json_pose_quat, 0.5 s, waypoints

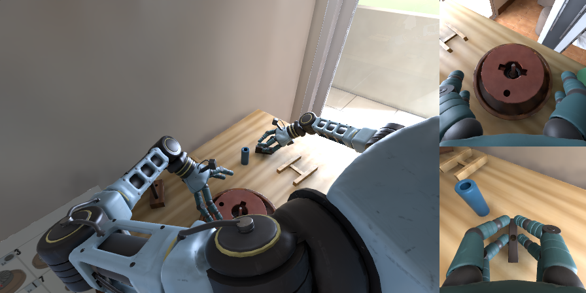R 642 -157 47, 45 63 -64, 81 -58 0, 5, tips 19 -12 130, 19 9 129, -19 15 131, -19 -14 131. L 394 142 158, -42 -57 -71, -81 59 0, 112, tips 19 81 122, 19 -81 122, -19 -81 122, -19 81 122. Base. Camera 17 292 737, 68 -27 -68, -39 -92 -3
{"right": {"position": [0.642, -0.157, 0.047], "rotation": [0.195, -0.806, -0.413, -0.377], "gripper": 0.005, "thumb": [0.019, -0.012, 0.130], "index": [0.019, 0.009, 0.129], "middle": [-0.019, 0.015, 0.131], "ring": [-0.019, -0.014, 0.131]}, "left": {"position": [0.394, 0.142, 0.158], "rotation": [0.342, 0.420, -0.823, 0.172], "gripper": 0.112, "thumb": [0.019, 0.081, 0.122], "index": [0.019, -0.081, 0.122], "middle": [-0.019, -0.081, 0.122], "ring": [-0.019, 0.081, 0.122]}, "base": [0.000, 0.000, 0.000]}

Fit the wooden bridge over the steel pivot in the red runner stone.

{"right": {"position": [0.642, -0.157, 0.059], "gripper": 0.000, "thumb": [0.019, -0.005, 0.127], "index": [0.019, 0.000, 0.124], "middle": [-0.019, 0.000, 0.124], "ring": [-0.019, 0.001, 0.124]}, "left": {"index": [0.019, -0.080, 0.122], "middle": [-0.019, -0.080, 0.122], "ring": [-0.019, 0.081, 0.121]}}
